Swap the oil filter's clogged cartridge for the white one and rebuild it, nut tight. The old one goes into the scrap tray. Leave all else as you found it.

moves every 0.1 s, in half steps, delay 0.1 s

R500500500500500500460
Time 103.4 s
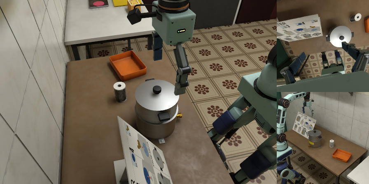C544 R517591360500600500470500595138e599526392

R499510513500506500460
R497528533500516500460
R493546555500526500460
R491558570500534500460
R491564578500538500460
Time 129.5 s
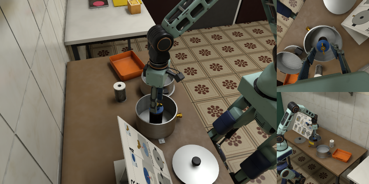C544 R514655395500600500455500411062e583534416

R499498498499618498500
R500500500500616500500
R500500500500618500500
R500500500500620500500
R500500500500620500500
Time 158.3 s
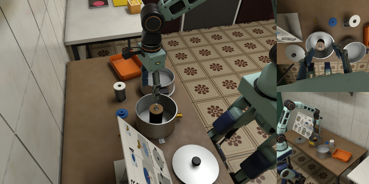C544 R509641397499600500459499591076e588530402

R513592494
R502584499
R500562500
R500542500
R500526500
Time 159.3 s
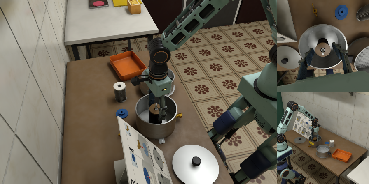C544 R514665395500600500458500591076e579536400

hold
hold
hold
hold
hold
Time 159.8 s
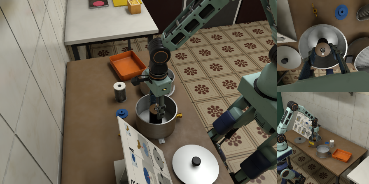C544 R514665395500600500458500591054e579536400

hold
R500476500
R500452500
R500434500
R500430500
R500426500
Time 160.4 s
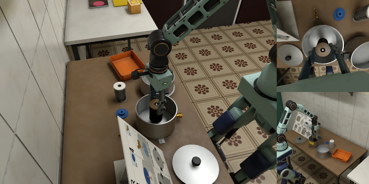C544 R514657395500600500458500591054e583533401

R500426500
R500426500
R499426503
R497422517
R490422535500504500500
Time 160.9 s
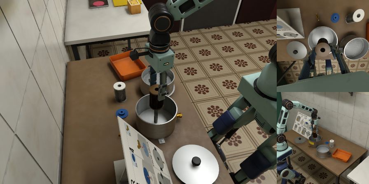C544 R514636395500600500458500591054e593528402

R480446565500506500500
R474478591500508500500
R470504603500508500500
R470514603500508500500
R470520603501508502500
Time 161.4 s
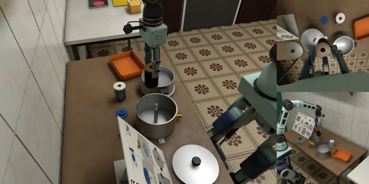C544 R508625414500600499463501593054e592528406

R471522602501508502500
R470522601503508501500
R470524601503508501500
R470524601501508502500
R471524602501508502500
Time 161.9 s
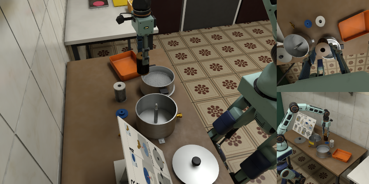C544 R500631442501600500470500596054e580536416

R472524600501508502500
R472526600501510502500
R472530600501508502500
R472534597501508502500
R472544590501508502500
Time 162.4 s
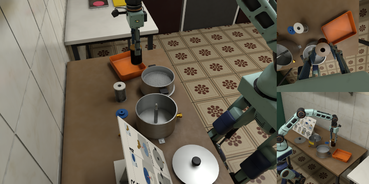C544 R492638470501600500478501598054e568549429

R475554583501506502500
R482574560501504502500
R489588534
R494584513503502501500
R498564501
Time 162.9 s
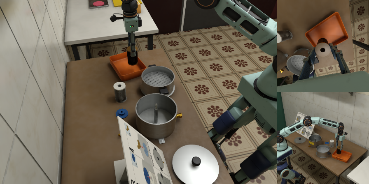C544 R487656489500600499483501599054e559568442

R501544497
R501528497
hold
R499502498
hold
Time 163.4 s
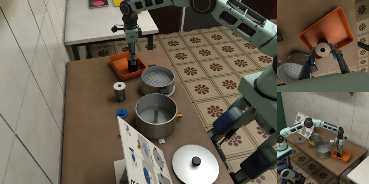C544 R487668489500600500484500599054e557572443

R500500500
R500502500500500500522
hold
hold
hold
